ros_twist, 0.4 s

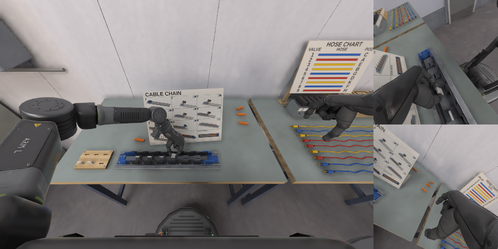R 328 -404 336, 0 0 -100, 100 0 0, 50, tips 15 3 124, 15 91 125, 7 44 74, -10 40 66, -22 39 59. L 384 62 62, -28 19 -94, 3 98 19, 7, tips 15 -30 124, 16 -60 125, 6 -45 63, -10 -43 56, -22 -42 51. Base. Head 0 48. Camera 70 -2 628, 67 0 -74, 0 -100 0

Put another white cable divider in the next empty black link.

right_twist: {linear: {x: 0.000, y: -0.001, z: 0.000}, angular: {x: 0.00, y: 0.00, z: 0.00}}
right_gripper: {position: 0.050}
right_thumb: {thumb_x: 0.000, thumb_y: 0.000, thumb_z: 0.000}
right_index: {index_x: 0.000, index_y: 0.000, index_z: 0.000}
right_middle: {middle_x: 0.000, middle_y: 0.000, middle_z: 0.000}
right_ring: {ring_x: 0.000, ring_y: 0.000, ring_z: 0.000}
right_little: {little_x: 0.000, little_y: 0.000, little_z: 0.000}
left_twist: {linear: {x: 0.004, y: -0.002, z: -0.026}, angular: {x: 0.00, y: 0.00, z: 0.00}}
left_gripper: {position: 0.000}
left_thumb: {thumb_x: 0.000, thumb_y: 0.000, thumb_z: 0.000}
left_index: {index_x: 0.000, index_y: 0.000, index_z: 0.000}
left_middle: {middle_x: 0.000, middle_y: 0.000, middle_z: 0.000}
left_ring: {ring_x: 0.000, ring_y: 0.000, ring_z: 0.000}
left_little: {little_x: 0.000, little_y: 0.000, little_z: 0.000}
cmd_vel: {linear: {x: 0.000, y: 0.000}, angular: {z: 0.000}}
head: {pan: 0.00, tilt: 0.00}
